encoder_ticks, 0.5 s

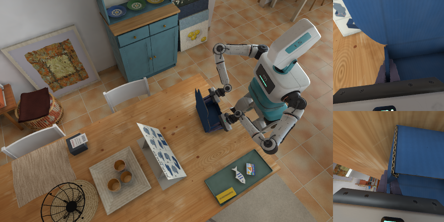R joints 91 24 -128 117 -165 78 -57, 535 -102 48, 83 1 -56, 0 100 2, 9. L joints 67 39 -104 118 7 -77 99, 526 138 21, 78 1 -62, 1 -100 0, 9. Torso joints 308. Base. Camera 976 694 1429, -10 -49 -86, -97 22 -1
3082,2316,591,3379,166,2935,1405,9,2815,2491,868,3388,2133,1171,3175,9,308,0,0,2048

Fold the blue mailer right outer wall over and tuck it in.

3101,2269,534,3354,187,2923,1468,7,2816,2497,866,3394,2124,1178,3175,0,306,0,0,2048
